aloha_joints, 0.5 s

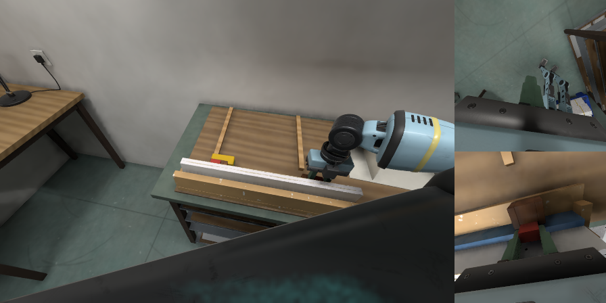R joints 71 76 -80 117 79 -79 68, 338 -380 914, -7 3 -100, -44 -90 0, 34. L joints 67 96 -50 118 101 -99 42, 286 482 1092, -11 -4 -99, 30 -95 0, 0. Torso joints 506. Base. Head -14 49. Camera 104 -19 1429, 64 -16 -75, -25 -97 0
[1.169, 1.673, -0.870, 2.061, 1.756, -1.733, 0.729, 0.00, 1.247, 1.318, -1.403, 2.042, 1.386, -1.375, 1.186, 0.31, 0.506, 0.000, 0.000, 0.000, -0.250, 0.851]

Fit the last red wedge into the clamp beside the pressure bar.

[1.167, 1.671, -0.872, 2.060, 1.754, -1.732, 0.729, 0.00, 1.247, 1.317, -1.403, 2.041, 1.388, -1.376, 1.186, 0.53, 0.507, 0.000, 0.000, 0.000, -0.250, 0.851]
